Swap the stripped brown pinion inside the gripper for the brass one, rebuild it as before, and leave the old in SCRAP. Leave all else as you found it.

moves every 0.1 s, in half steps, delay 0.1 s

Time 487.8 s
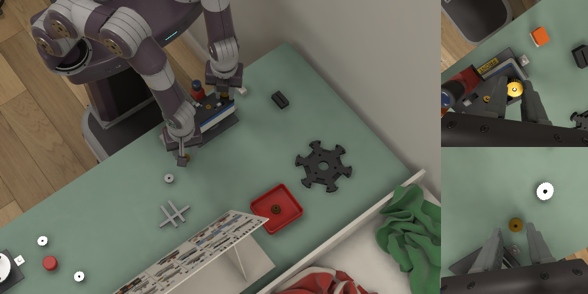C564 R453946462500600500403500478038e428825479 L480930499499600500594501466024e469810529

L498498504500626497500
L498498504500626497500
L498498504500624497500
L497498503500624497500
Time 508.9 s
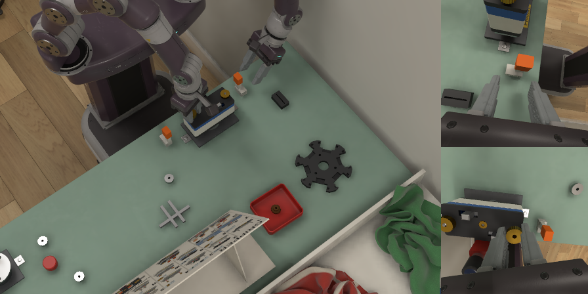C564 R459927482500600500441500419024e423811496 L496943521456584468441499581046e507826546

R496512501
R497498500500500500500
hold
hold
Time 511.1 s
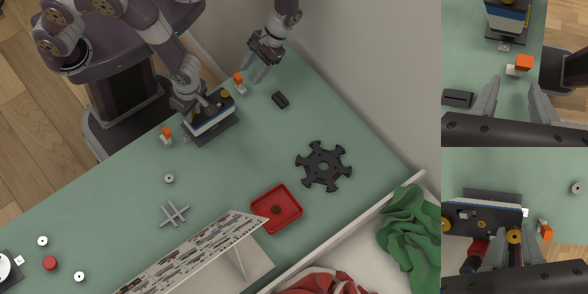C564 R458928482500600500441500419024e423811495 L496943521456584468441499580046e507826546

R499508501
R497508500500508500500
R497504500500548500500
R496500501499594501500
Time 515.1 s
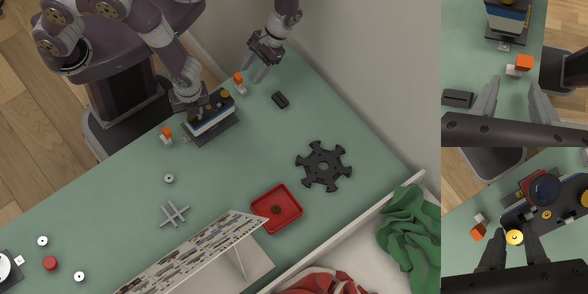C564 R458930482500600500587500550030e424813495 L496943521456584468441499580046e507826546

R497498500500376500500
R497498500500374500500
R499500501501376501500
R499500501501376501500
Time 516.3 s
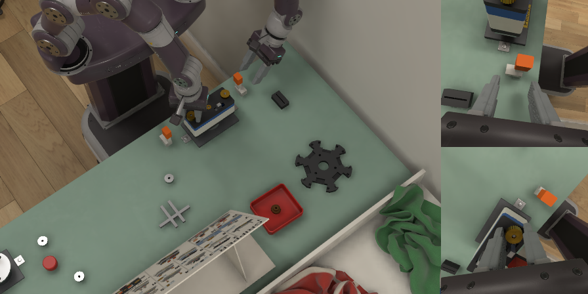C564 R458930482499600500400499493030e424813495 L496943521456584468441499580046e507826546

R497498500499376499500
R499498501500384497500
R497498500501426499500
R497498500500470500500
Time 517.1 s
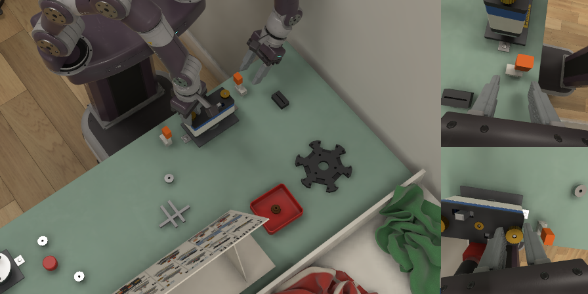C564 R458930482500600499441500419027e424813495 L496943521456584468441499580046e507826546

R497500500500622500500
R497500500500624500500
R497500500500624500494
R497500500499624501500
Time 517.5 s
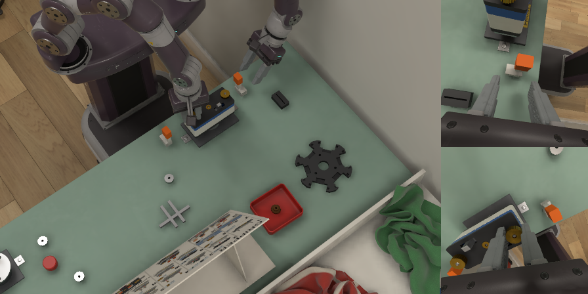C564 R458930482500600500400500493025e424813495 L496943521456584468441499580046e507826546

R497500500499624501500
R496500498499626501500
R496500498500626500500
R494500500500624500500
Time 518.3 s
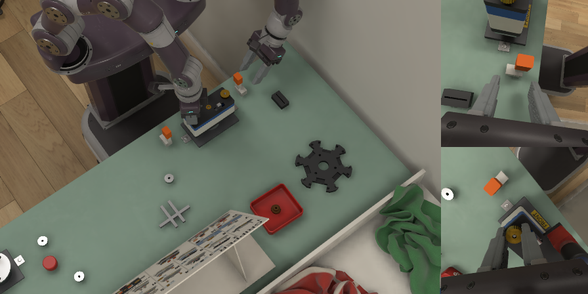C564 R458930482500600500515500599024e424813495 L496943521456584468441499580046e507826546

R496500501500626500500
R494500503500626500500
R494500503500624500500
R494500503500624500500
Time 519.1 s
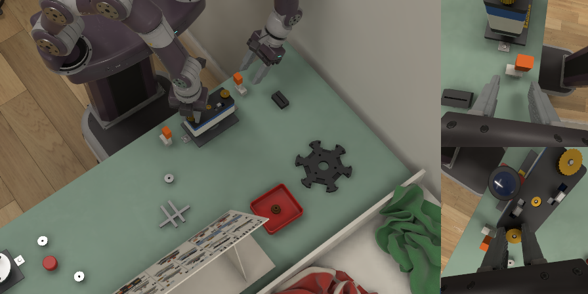C564 R458931482501600500593499462024e424813495 L496943521456584468441499580046e507826546

R497500503500624500500
R497500503500624500500
R499500501500624500500
R499500501500608500510
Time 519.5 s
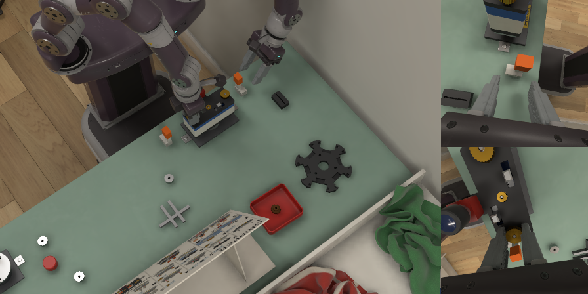C564 R458931482501600500528500404024e424813495 L496943521456584468441499580046e507826546

R499500501500524500505
R499498501500434500500
R499498501500386500500
R499498501500374500500
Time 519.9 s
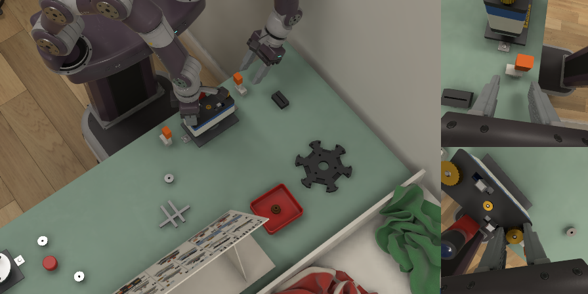C564 R458931482500600500528500404029e424813495 L496943521456584468441499580046e507826546

R497498500500374500500
R497498500501376499500
R497498500503376500500
R497498500500374500500
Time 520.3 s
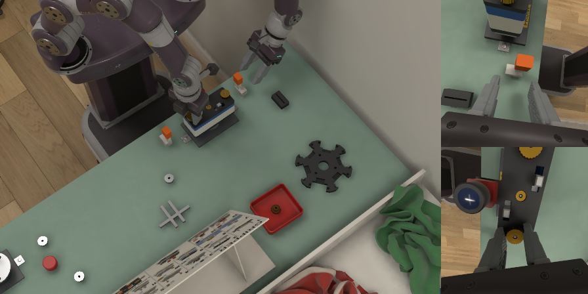C564 R458931482501600500593500463029e424813495 L496943521456584468441499580046e507826546

R497498500500374500500
R499500501500376500500
R499500501500378500500
R497498500500376500500
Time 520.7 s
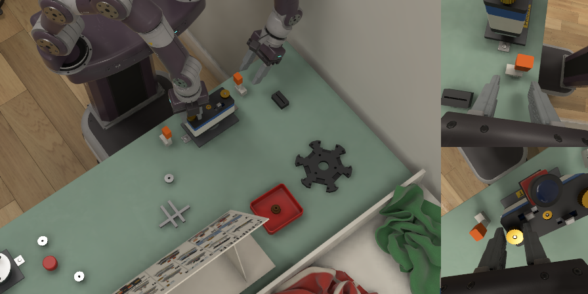C564 R458931482500600500587500550029e424813495 L496943521456584468441499580046e507826546

R497498500501374501500
R497498500501376501500
R496500501501376499500
R496498501501376499500
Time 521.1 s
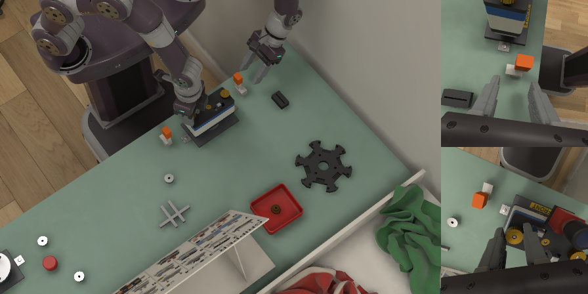C564 R458931482499600500515500599029e424813495 L496943521456584468441499580046e507826546

R497498500500376500500
R499498499500376500500
R497500500500374500500
R497498500500376500500
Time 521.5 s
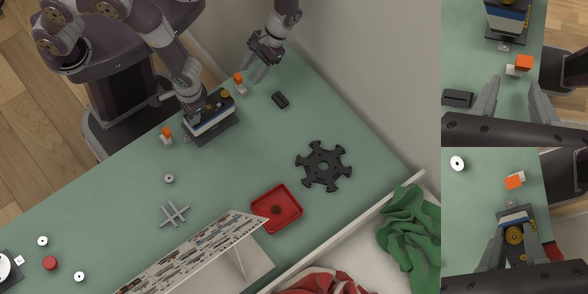C564 R458931482499600500432500573029e424813495 L496943521456584468441499580046e507826546

R499498501500376500500
R499498501501376499500
R497500500501374499500
R497498500501376499500
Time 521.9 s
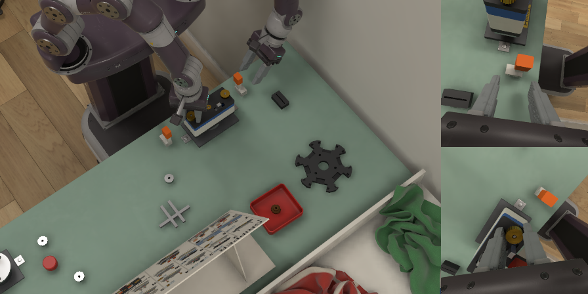C564 R458931482500600500400500493029e424813495 L496943521456584468441499580046e507826546

R497498500500376500500
R499498501500392500491
R499500501500476500500
R497498500499566499500
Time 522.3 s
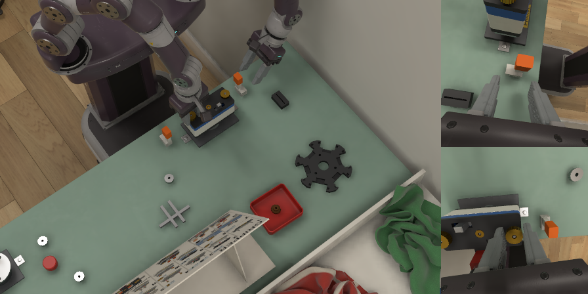C564 R458931482499600500435499424025e424813495 L496943521456584468441499580046e507826546

R497498500499614499500
R497498500500626500500
R497498500500626500494
R497498500500626500500
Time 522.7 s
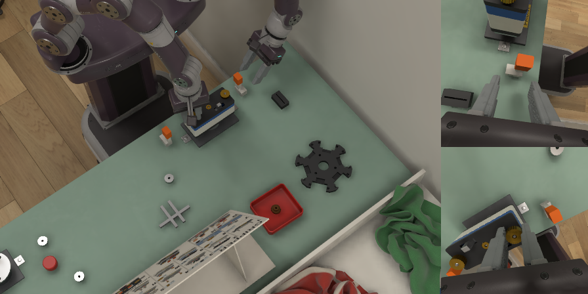C564 R458931482500600500400500493025e424813495 L496943521456584468441499580046e507826546

R497498500499624501500
R497498500499624501500
R496498501499624501500
R496498501500624500500
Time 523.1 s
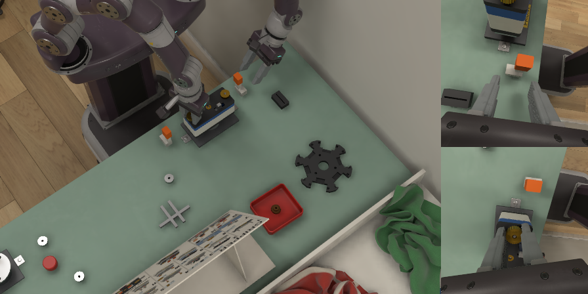C564 R458931482500600500432500574025e424813495 L496943521456584468441499580046e507826546

R496498501500626500500
R496498501500624500500
R496498501499624501500
R496498501499624501500
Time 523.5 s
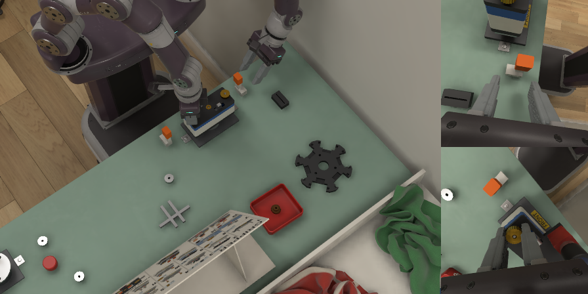C564 R458931482500600500516500599025e424813495 L496943521456584468441499580046e507826546

R496498501500624500500
R496500501500624500500
R496500501500624500500
R496500501500624500500
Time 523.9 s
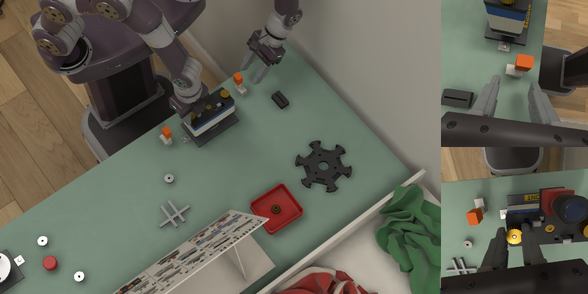C564 R458931482500600500587500549024e424813495 L496943521456584468441499580046e507826546

R496500501500624500500
R497498503499624501500
R497500503499624501500
R497500503500624500500
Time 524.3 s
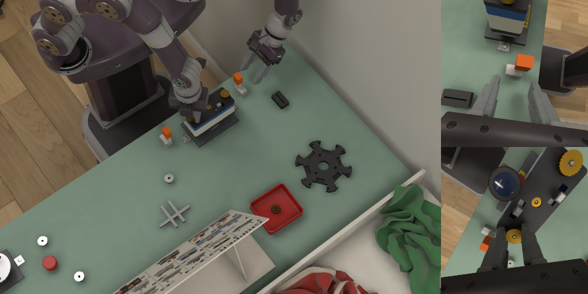C564 R458931482500600500593500463024e424813495 L496943521456584468441499580046e507826546

R497500503500626500500
R497500503500626500500
R496500501500626500500
R497500500500616500500
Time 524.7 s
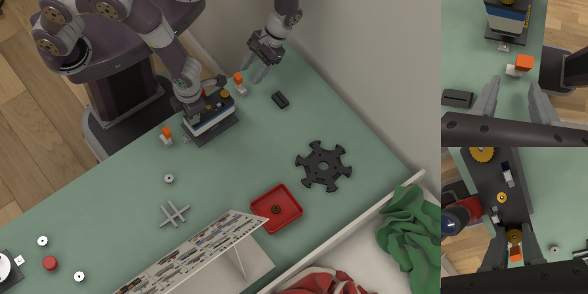C564 R458931482500600500528500404024e424813495 L496943521456584468441499580046e507826546

R497498500500574500500
hold
hold
R497498500499500501500
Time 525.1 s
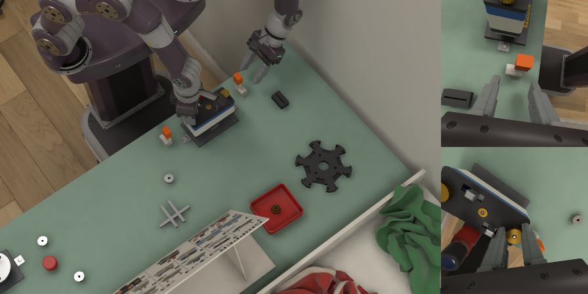C564 R458931482500600500485500401024e424813495 L496943521456584468441499580046e507826546

hold
hold
R499498501499450499510
R499498501501400499505
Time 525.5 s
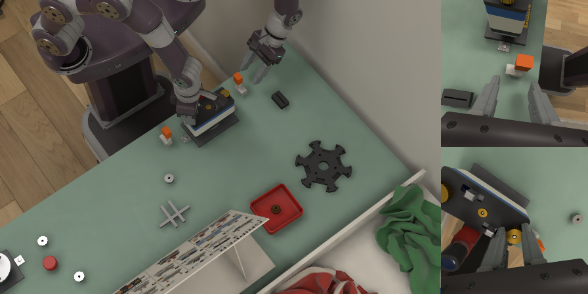C564 R458931482500600500487500401027e424813495 L496943521456584468441499580046e507826546

R496500501501376499500
R497500500500376500500
R497498500500376500500
R499498501500376500500
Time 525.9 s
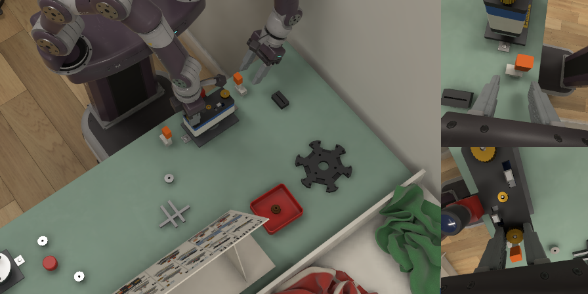C564 R458931482500600500568500427029e424813495 L496943521456584468441499580046e507826546

R497498500501376499500
R497498500501376499500
R497498500500376500500
R499500501500376500500
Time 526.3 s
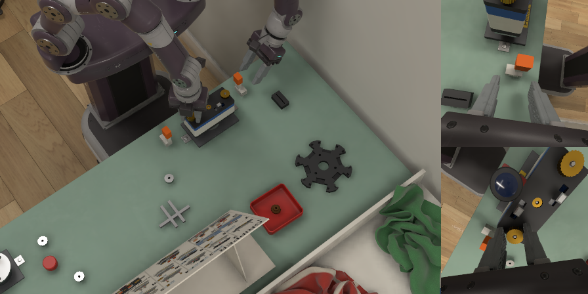C564 R458931482500600500600500507029e424813495 L496943521456584468441499580046e507826546

R499500501501376501500
R497498500501374501500
R497498500500374500500
R497498500501376499500
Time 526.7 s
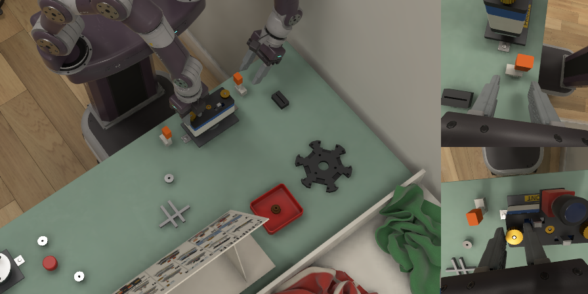C564 R458931482499600500556500583029e424813495 L496943521456584468441499580046e507826546

R496498501501376499500
R497498500500374500500
R497500500500374500500
R499500501500376500500
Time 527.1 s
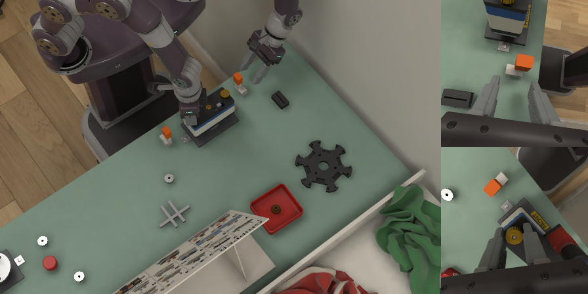C564 R458931482500600500470500595029e424813495 L496943521456584468441499580046e507826546

R497498500500376500500
R497498500500376500500
R497498500501376499500
R499498501501376499500
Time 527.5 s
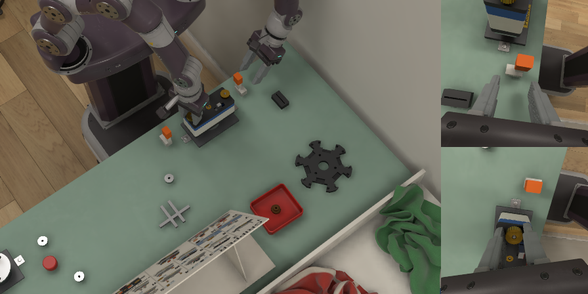C564 R458931482499600500407499537029e424813495 L496943521456584468441499580046e507826546

R497498500500374500500
R497500500500374500500
R499500501501376499500
R499498501501392499491
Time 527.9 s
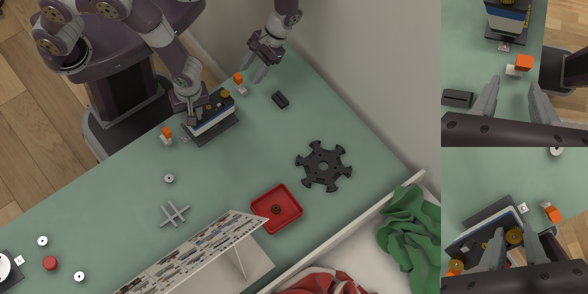C564 R458931482499600500414499450029e424813495 L496943521456584468441499580046e507826546

R497498500500476500500
R497498500499568499500
R497498500499614499500
R497498500500624500494
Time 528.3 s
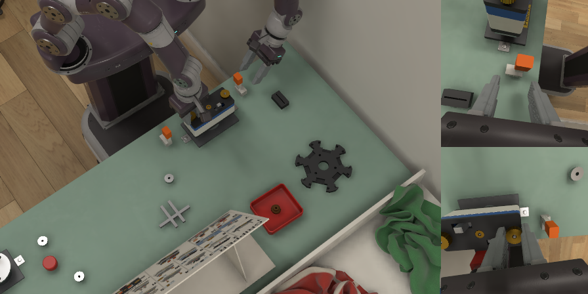C564 R458931482500600500413500451024e424813495 L496943521456584468441499580046e507826546

R497498500500624500500
R497498500500624500500
R497498500499626501500
R497498500499624501500
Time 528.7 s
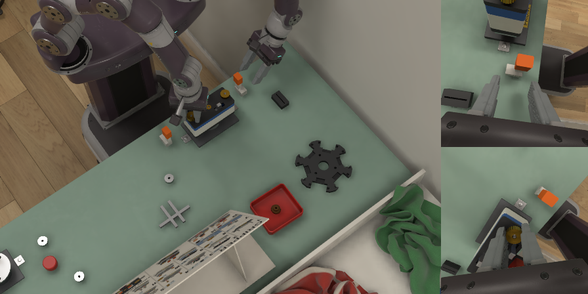C564 R458931482500600500407500537024e424813495 L496943521456584468441499580046e507826546

R496498501500624500500
R496498501500624500500
R496498501500626500500
R496498501500626500500
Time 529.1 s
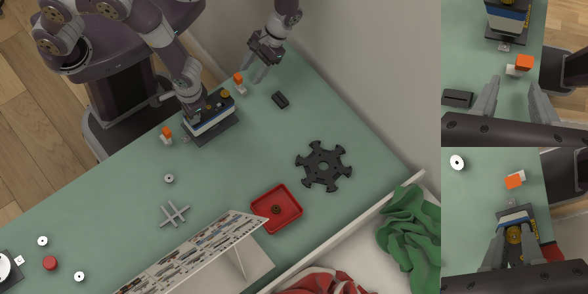C564 R458931482500600500471500596024e424813495 L496943521456584468441499580046e507826546

R496498501500624500500
R496498501500624500500
R496498501500624500500
R496498501500626500500
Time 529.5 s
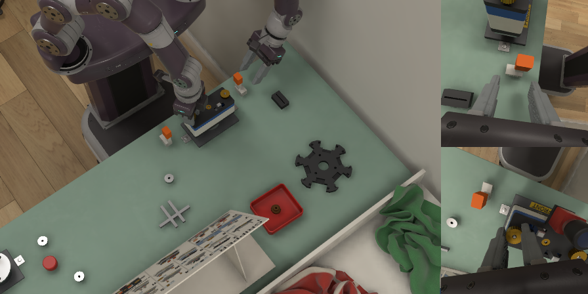C564 R458931482500600500557500582024e424813495 L496943521456584468441499580046e507826546

R496498501499626501500
R496498501499624501500
R497498503500624500500
R497498503500624500500
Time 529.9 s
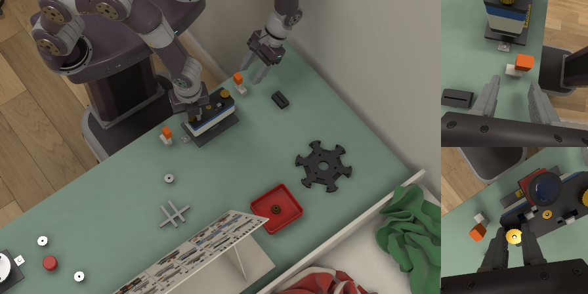C564 R458931482500600500600500507024e424813495 L496943521456584468441499580046e507826546

R497498503500626500500
R497498503500624500500
R497498503500624500500
R497498503500624500500
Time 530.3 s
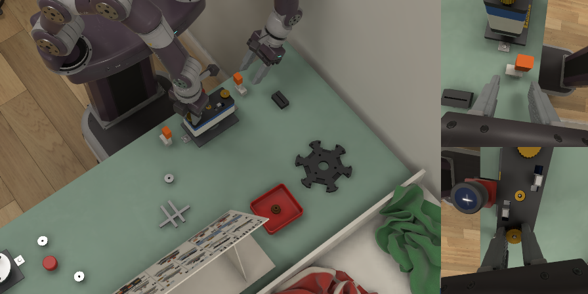C564 R458931482500600500567500426024e424813495 L496943521456584468441499580046e507826546

R497498503500624500500
R499498501500610500510
R499498501500526500505
R499498501500434500500
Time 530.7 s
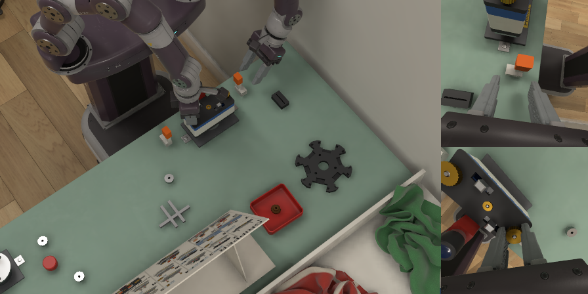C564 R458931482500600500495500400034e424813495 L496943521456584468441499580046e507826546

R497498500500384500500
R497500500500376500500
R497500500500376500500
R497498500501376499500
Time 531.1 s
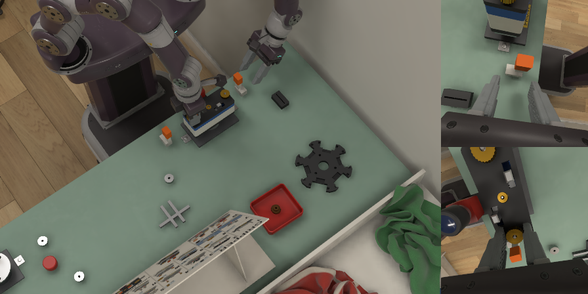C564 R458931482500600500567500426029e424814495 L496943521456584468441499580046e507826546

R497498500501374499500
R497498500500376500500
R499498501500376500500
R499498501500374500500
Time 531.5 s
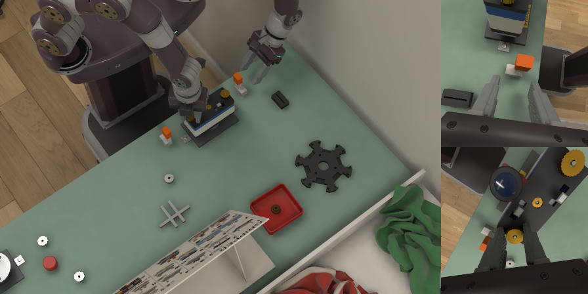C564 R458931482500600500600500507029e424814495 L496943521456584468441499580046e507826546

R497498500500374500500
R497498500501376501500
R496500501501378501500
R497500500501376499500
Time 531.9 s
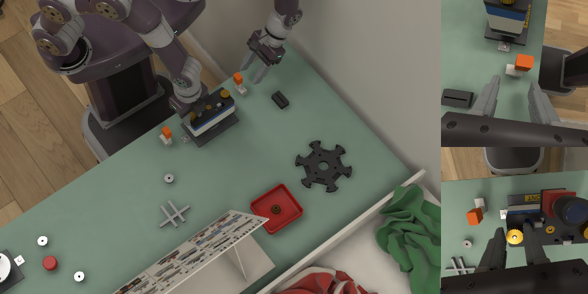C564 R458931482499600500557500582029e424814495 L496943521456584468441499580046e507826546

R497498500501374499500
R497498500500374500500
R499498501500376500500
R499498501500376500500
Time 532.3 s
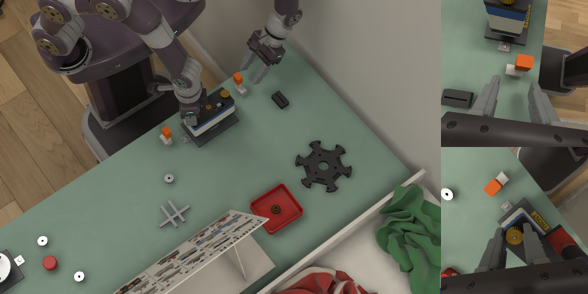C564 R458931482500600500470500595029e424814495 L496943521456584468441499580046e507826546

R497498500500376500500
R497500500501376499500
R497500500501376499500
R497498500500376500500
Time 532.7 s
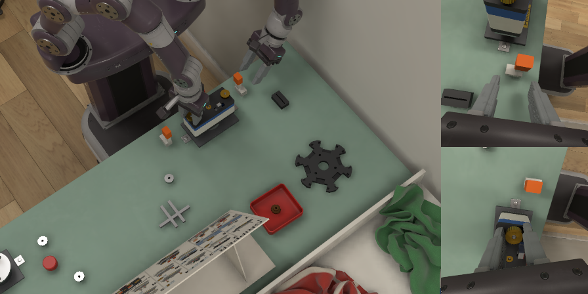C564 R458931482500600500407499536029e424814495 L496943521456584468441499580046e507826546

R499498501500376500500
R499498501501376499500
R497498500501376499500
R497498500501384499500
